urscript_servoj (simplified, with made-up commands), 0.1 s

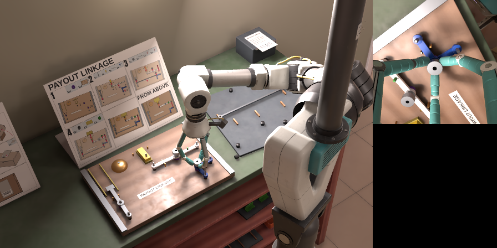R joints 44 37 -55 108 -124 103 136, 424 -104 56, 0 0 -100, -17 99 0, 19, tips 0 -16 199, 13 7 199, -14 9 199. Torso joints 469. Base. Camera -371 800 1395, 49 -53 -70, -76 -65 -4
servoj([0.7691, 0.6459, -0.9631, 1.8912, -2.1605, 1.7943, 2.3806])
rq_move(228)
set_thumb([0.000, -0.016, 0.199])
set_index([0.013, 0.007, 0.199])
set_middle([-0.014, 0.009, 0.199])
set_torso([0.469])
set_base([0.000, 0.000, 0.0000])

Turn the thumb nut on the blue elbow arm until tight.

servoj([0.7697, 0.6441, -0.9623, 1.8871, -2.1590, 1.7922, 2.3771])
rq_move(250)
set_thumb([0.000, -0.010, 0.198])
set_index([0.005, 0.004, 0.197])
set_middle([-0.008, 0.003, 0.197])
